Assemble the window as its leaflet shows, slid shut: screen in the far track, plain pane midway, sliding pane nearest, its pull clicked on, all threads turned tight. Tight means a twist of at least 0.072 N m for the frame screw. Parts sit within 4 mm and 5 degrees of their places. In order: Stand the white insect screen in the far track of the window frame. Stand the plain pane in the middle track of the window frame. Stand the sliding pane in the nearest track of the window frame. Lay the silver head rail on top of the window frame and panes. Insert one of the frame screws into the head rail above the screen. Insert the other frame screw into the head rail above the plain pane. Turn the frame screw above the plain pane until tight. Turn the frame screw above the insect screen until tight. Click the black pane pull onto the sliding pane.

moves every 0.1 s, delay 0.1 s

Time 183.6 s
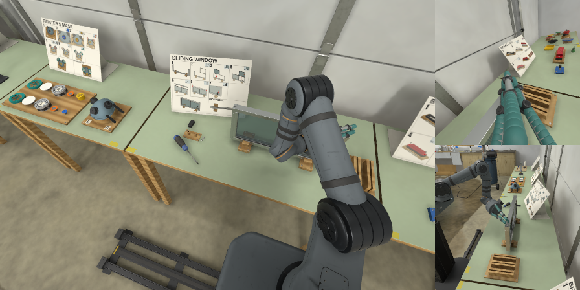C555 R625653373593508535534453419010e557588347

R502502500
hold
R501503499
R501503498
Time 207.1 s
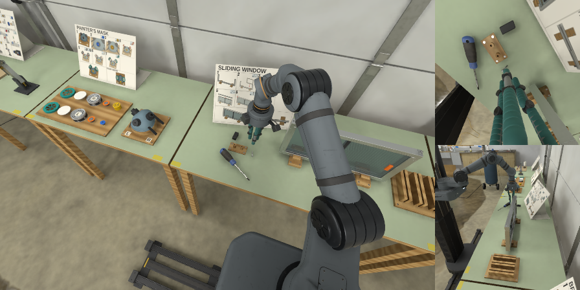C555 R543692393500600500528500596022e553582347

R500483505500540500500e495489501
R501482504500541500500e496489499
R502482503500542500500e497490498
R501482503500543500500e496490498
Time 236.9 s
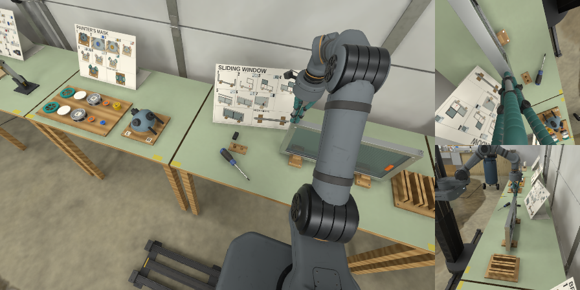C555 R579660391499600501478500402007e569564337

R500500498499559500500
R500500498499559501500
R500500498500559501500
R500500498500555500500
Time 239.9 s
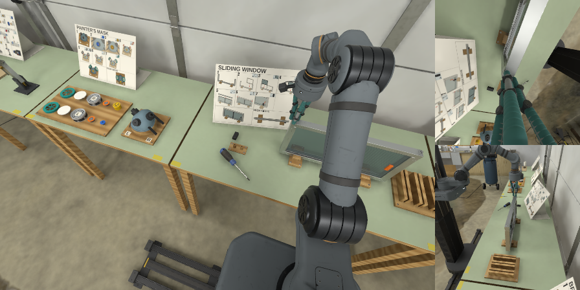C555 R579660391500600500575500434014e570564337

R500500500499442500500
R500500500500442500500
R500500500500442500500
R500500500500442500500
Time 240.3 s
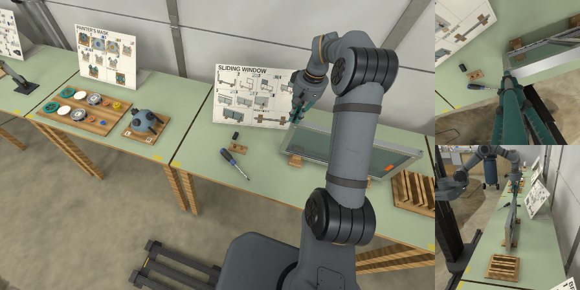C555 R579659391500600500599500516014e572565336

R500500500500442500500
R500500500500442500500
R500500500500442499500
R500500500500442499500
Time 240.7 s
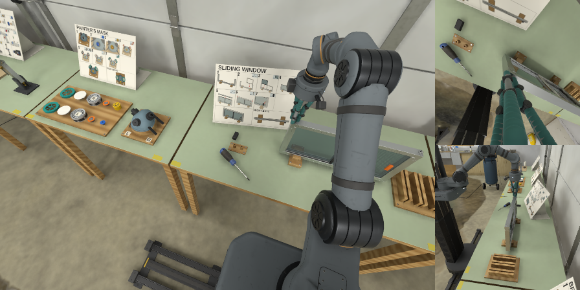C555 R579659391499600500549500587014e574566336

R500500500500443500500
R500500500499443500500
R500500500500450499486
R500500500500491500500
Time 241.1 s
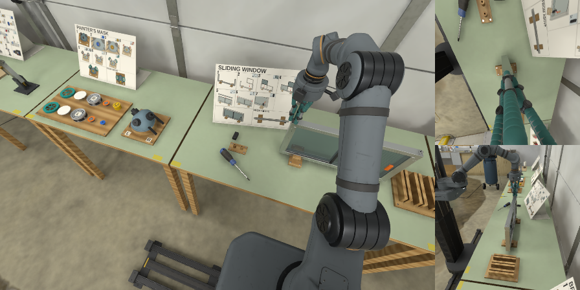C555 R579659391500600500464500593014e575567336

R500500500500535500500
R500501499500555501500
R499501499500559501500
R499501499500559501500
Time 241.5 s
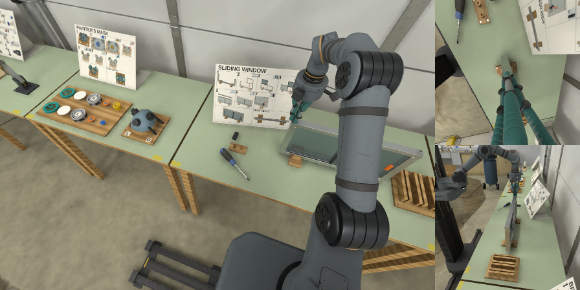C555 R579659392500600500492500600008e575566335

R499501499499558501500
R499501499499558501500
R499501499500558500500
R499500499500558500500
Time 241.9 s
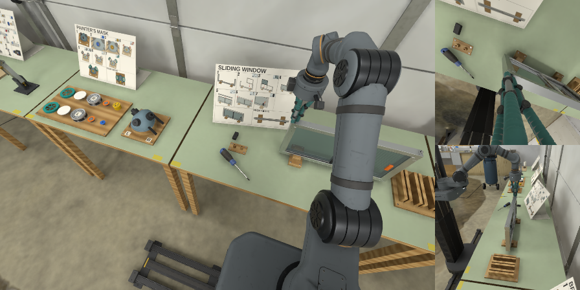C555 R579659392500600500573500569007e573566336

R500500499500558501500
R500500499500558501500
R500500499500558501500
R500500499500558501500
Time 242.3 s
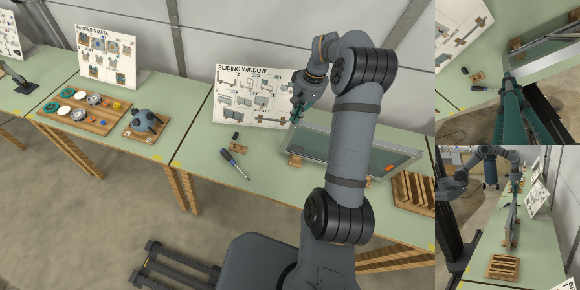C555 R579659392500600500599500487007e572565336

R499500499500558500500
R499500499500558500500
R500500499500558500500
R500500499500558500500
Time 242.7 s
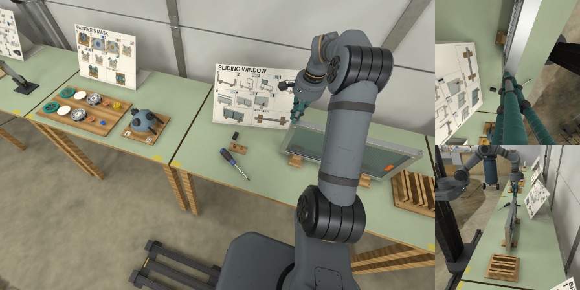C555 R579660392500600500542500409007e569565337

R500500498500558500500
R500500498500558500500
R500500498500558500500
R500500498500558500500
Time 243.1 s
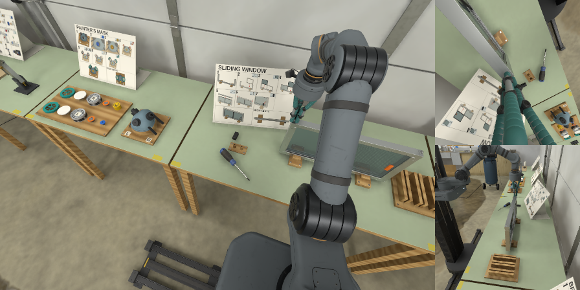C555 R579660391500600500467500406007e568565337

R500500498500558501500
R500500498500558501500
R500500498500554500500
R500500498499534500500
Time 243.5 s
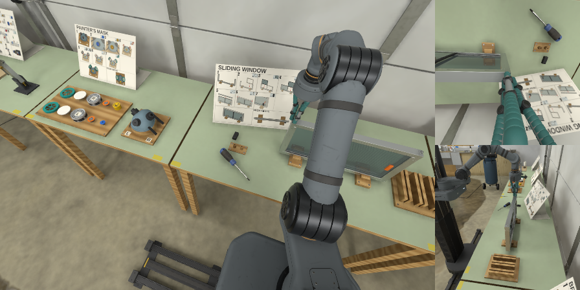C555 R579660392499600500406499466007e566565337

hold
hold
hold
R500500499500500500500
